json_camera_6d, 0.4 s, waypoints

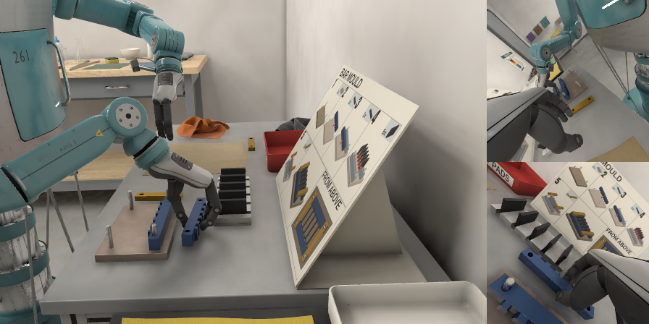R -89 107 774, 3 94 34, 100 -3 -1, 16, tips 15 31 124, 19 63 125, 5 62 125. L -181 -70 989, 3 94 33, -10 -33 94, 36, tips 15 -21 124, 21 -72 125, 4 -73 125. Base. Camera 383, -3 -94 -34
{"right": {"position": [-0.089, 0.107, 0.774], "rotation": [-0.001, -0.340, 0.941, 0.999, -0.031, -0.011], "gripper": 0.016, "thumb": [0.015, 0.031, 0.124], "index": [0.019, 0.063, 0.125], "middle": [0.005, 0.062, 0.125]}, "left": {"position": [-0.181, -0.070, 0.989], "rotation": [-0.994, 0.066, -0.088, -0.105, -0.328, 0.939], "gripper": 0.036, "thumb": [0.015, -0.021, 0.124], "index": [0.021, -0.072, 0.125], "middle": [0.004, -0.073, 0.125]}, "base": [0.000, 0.000, 0.000]}

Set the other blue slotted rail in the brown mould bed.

{"right": {"position": [-0.090, 0.071, 0.761], "rotation": [-0.001, -0.339, 0.941, 0.999, -0.031, -0.010], "gripper": 0.002, "thumb": [0.018, 0.061, 0.111], "index": [0.020, 0.041, 0.116], "middle": [0.004, 0.052, 0.121]}, "left": {"position": [-0.181, -0.070, 0.989], "rotation": [-0.994, 0.066, -0.088, -0.105, -0.328, 0.939], "gripper": 0.036, "thumb": [0.015, -0.021, 0.124], "index": [0.021, -0.072, 0.125], "middle": [0.004, -0.072, 0.126]}, "base": [0.000, 0.000, 0.000]}
